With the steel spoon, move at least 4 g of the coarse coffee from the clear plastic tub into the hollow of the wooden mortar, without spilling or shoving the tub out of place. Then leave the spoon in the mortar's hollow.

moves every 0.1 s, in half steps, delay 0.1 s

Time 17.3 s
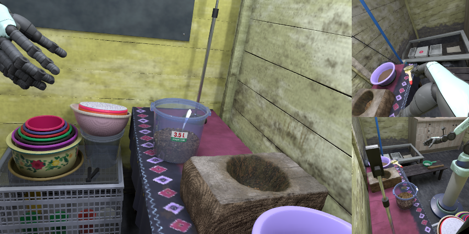C522 R449532375580556522521507403096t515488623i521606624m504606625r487607622l472604602e345430416

hold
Rm500498500
Ri498500500m500481499r500489501l500498501
Ri496500500m500456485r500458494l502476507
Ri495500500m502445462r502437467l506446496
Rm502458456r503449447l507439468
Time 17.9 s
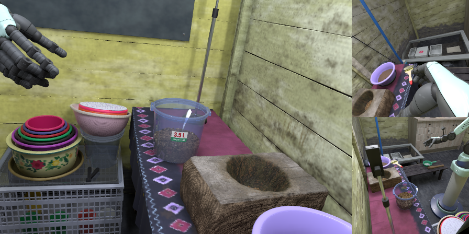C522 R449532375580556522521507403086t515488623i518605624m504573618r487578620l473590608e345430416

Ri498500500m502482469r502476456l505461455
Rr501496479l501489465
Rm500499494l500501483
Rt500501500i500499500m500500495r500501495
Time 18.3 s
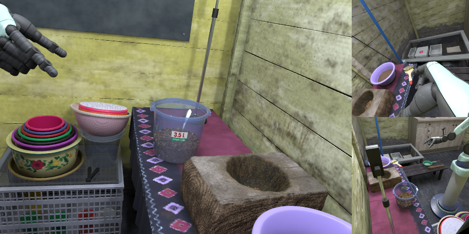C522 R449532375580556522521507403072t515488623i516605624m506544579r490539570l478539564e345430416

R508504509500498500500t500511501i500489501r500501496l501500497
R518508525498492502500t500514501i500488501
R537518551496486503500t500515501i500485501
R553524574495480505500t500513500i500486500
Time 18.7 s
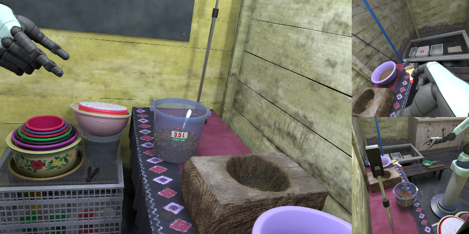C522 R451533377579556523524507403055t515499624i516594625m506544574r490540566l479539560e346430415

R571532595493474505500t500513500i500487500
R582538610491468508500t500513500i500488500
R587542621489464508500t500512500i500488500
R590544627489464508500t500510500i500488500
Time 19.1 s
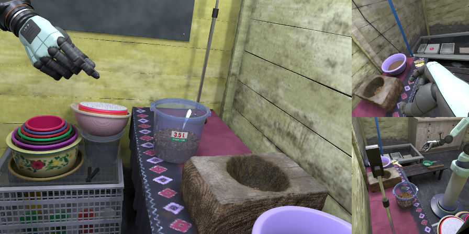C522 R462538393573560532538504407031t515515624i516578625m506544574r490540566l479539560e357430405

R591544629489464508500t500509500i500495500
R593544628491464508500t500507500i499496500
R592544626491464508500t500503500i499497500
R592542626491464508500t500500499i500498500
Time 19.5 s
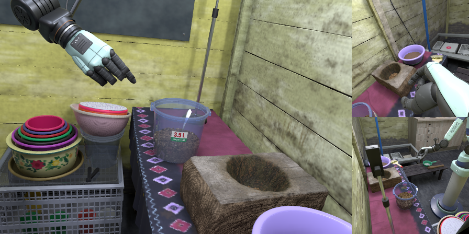C522 R477546415562566543556501417016t515525624i515569625m506544574r490540566l479539560e378434396

R592544626491464508500t500509498i501490498m500500498r500500498l500500498
R593542628491462508500t500501500i500498500m501500500r500500499l500500499e611554508
R593544628489464508500t501508499i501492498m500500499r500500499l500500499e607556518
R592542626489464508500t500497501i499504501m500500501r500500501l500500501
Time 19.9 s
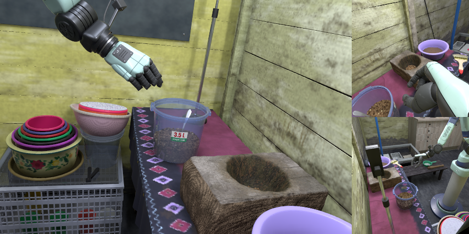C522 R492554437549571551572500431009t515529624i516564625m507544573r490540565l479539559e397441395

R589540621491466508500
R584536614491468508500m500500501
R571530595493472505500
R555524576494478503500
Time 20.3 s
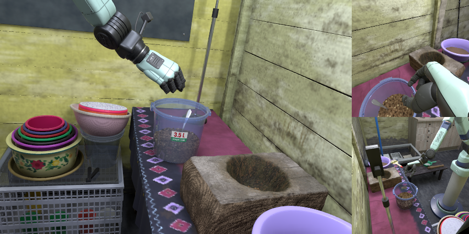C522 R506561457535576555584500446012t515528624i515566625m506544574r490540566l479539560e413451401

R536514547496486503500
R520506523
R507500507500498500500
hold
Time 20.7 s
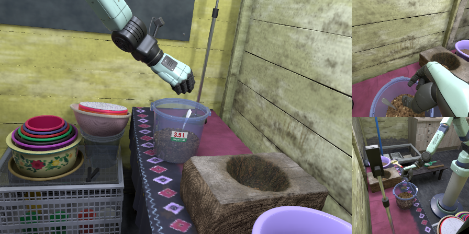C522 R512563465529578555588500453013t515527624i515566626m506544574r490540566l479539560e419456408

hold
R500500500
R500504502
R504520511
R508542525
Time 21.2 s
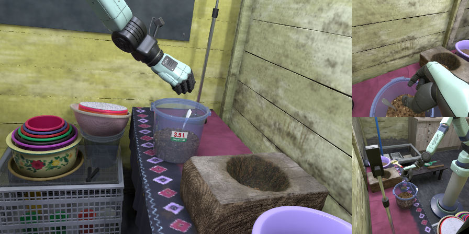C522 R512563465529578556588500453013t515527624i515566626m506544574r490540566l479539560e419456408

R515568542
R520586556
R521598561500502500500
R519598562
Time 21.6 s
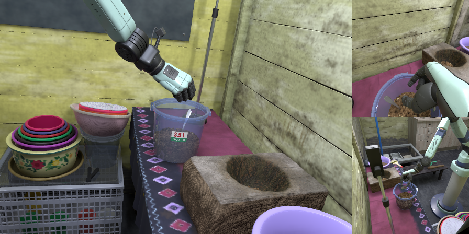C522 R514573471529578556588500453013t515527624i515566626m506544574r490540566l479539560e426463410

R515586552e550580532
R513566540
R508540525
R504518511
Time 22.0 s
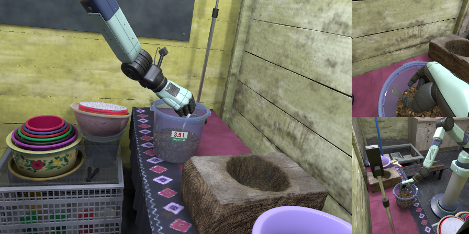C522 R517588480529578555588500453013t515527624i515566626m506544574r490540566l479539560e435477416

hold
hold
hold
R503506506500502500500
R506514511
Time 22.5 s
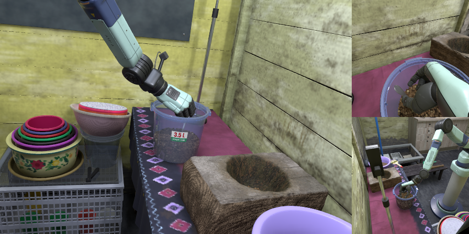C522 R517590481530578555588500453013t515527624i515566626m506544574r490540566l479539560e436479417

R511524518500504500500
R512530520500506500500
R512530520
R509524519500504500500
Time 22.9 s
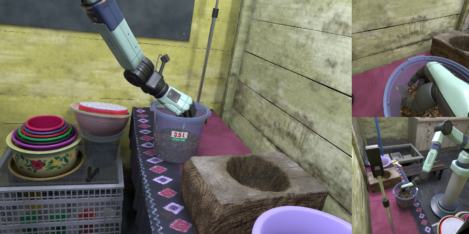C522 R519593484531578555587500451013t515527624i515566626m506544574r490540566l479539560e438482420

R506516511
hold
hold
Rt500505500i500495500
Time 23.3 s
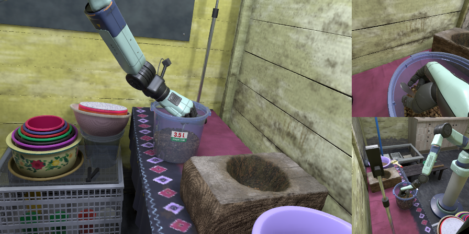C522 R520596486532578554586500449013t515527624i515566626m506544574r490540566l479539560e439485423

hold
Rt500505500i501494500
Rt500504500i501494500
Rt500504500i501494500
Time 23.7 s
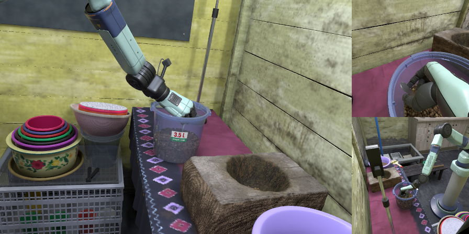C522 R520596486532578554586500449006t515532624i515562626m506544574r490540566l479539560e439485423

Rt500504500i501494500
Rt500504500i501494500
Rt500505500i501494499
Rt500502499i500496498
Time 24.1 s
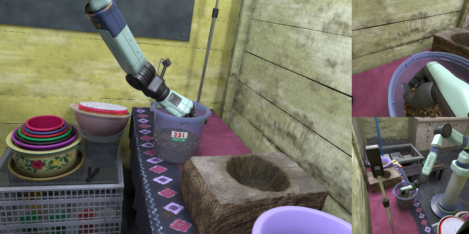C522 R520596486532578554586500449000t515536625i517556626m506544574r490540566l479539560e439485423

Rt500503498m500500498r500500498l500500498
R500498498i500499499m500500497r500500497
R497492492494500503500t500503499i500499500
R491484483487500506500m500500498r500501498l501500499
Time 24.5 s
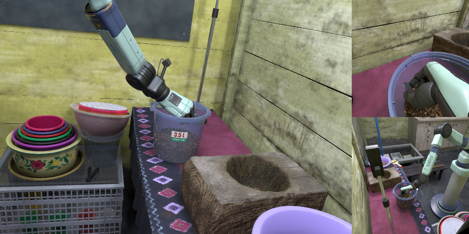C522 R520596486532578554586500449000t515538623i517552625m506544572r490540565l478539558e439485423

R483478472480500512500i500498500
R477476461476500514500l500500499
R472480452474500517500
R471484450472500517500
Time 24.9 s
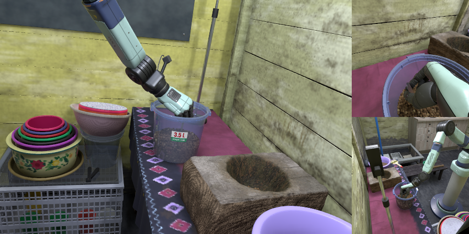C522 R518594482528584547586500449000t515538623i516553625m506544571r490541563l479539557e435479426

R474492454476500514500
R480496465480500512500
R486500478t500501500i500498499
hold
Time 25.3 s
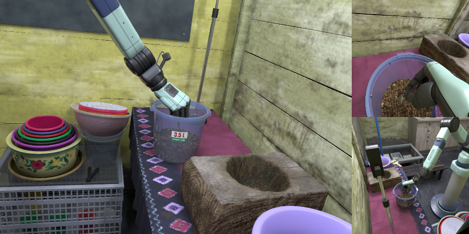C522 R513592474520591535586500449000t515539623i517552625m506544571r490541563l478539557e431473428

Rt500502501i500499500m500500504r500499503l501500503
Rt500503501
Rt500504500
Rt500502499i500497499
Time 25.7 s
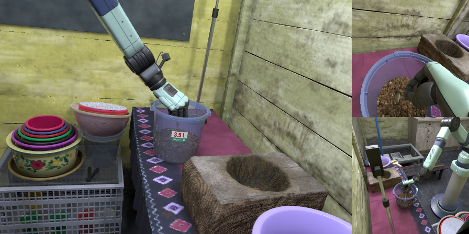C522 R512592472519593533586500449000t515539625i516552626m506543574r490540565l479539559e430472428

Rt500503499i501496499m500500498r500500499l500500499
hold
Rt500498500i500502500m500500499
Rt500492500i499509500m500500501r500500501l500500501
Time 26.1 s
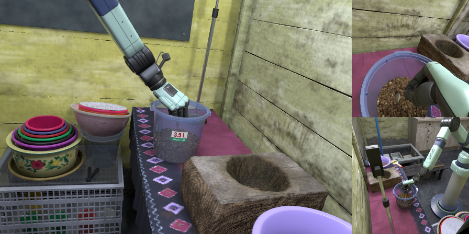C522 R512592472519593533586500449000t515540624i517552626m506544573r490540565l479539559e430472428

Rt500489500i498512500
Rt500491500i498511500m500500501
Ri499506500
hold
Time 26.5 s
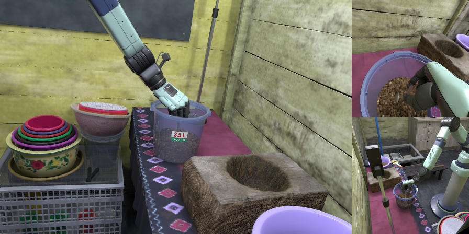C522 R512592472519593533586500449008t515530625i515562626m506544574r490540566l479539560e430472428

hold
hold
Re490494524
Re479490546
